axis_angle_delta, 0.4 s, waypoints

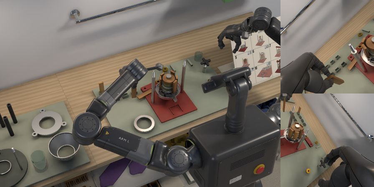R 460 -259 283, 0 0 -100, 87 50 0, 43, tips 15 18 124, 23 76 125, 6 76 125, -9 40 66, -21 39 59. L 511 181 199, 3 -1 -100, -99 15 -3, 0, tips 15 -35 124, 16 -54 126, 6 -44 64, -10 -42 58, -22 -41 52. Base. Camera -571 635 1434, 61 -28 -74, -42 -91 -1

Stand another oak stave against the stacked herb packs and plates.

right position: 0.0 0.0 0.0; gripper: 4.3; thumb: 0.0 0.0 0.0; index: 0.0 0.0 0.0; middle: 0.0 0.0 0.0; ring: 0.0 0.0 0.0; little: -0.1 0.0 0.0
left position: -4.4 -10.6 2.9; rotation: -0.05 -0.05 -1.00 7.2; thumb: 0.1 -0.8 -0.3; index: 0.1 0.8 -0.3; middle: 0.0 0.0 0.0; ring: 0.0 0.1 0.1; little: 0.0 0.0 0.0
base: 0.0 0.0 0.0
